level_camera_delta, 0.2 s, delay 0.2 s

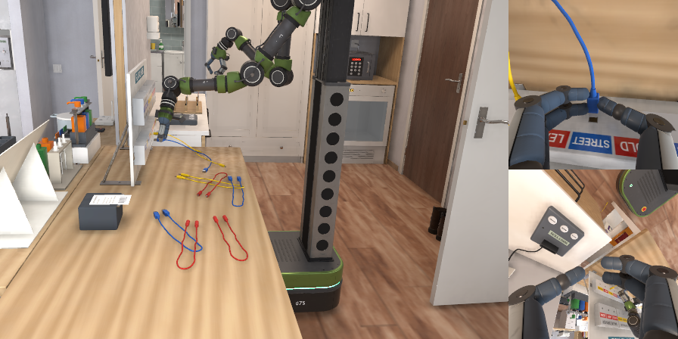R -204 307 2527, -19 94 -29, 84 0 -55, 20, tips 0 -19 129, 12 18 131, -12 19 131. L -375 525 1921, -19 98 7, 4 8 -100, 9, tips 0 13 128, 12 -14 130, -12 -12 130. Base. Camera 1429, 1 31 95, 100 -5 0

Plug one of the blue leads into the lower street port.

R500500500500500500499t500499500i500500500m500500500 L485500498501501501491t500490495i500510495m500509495 B500500500
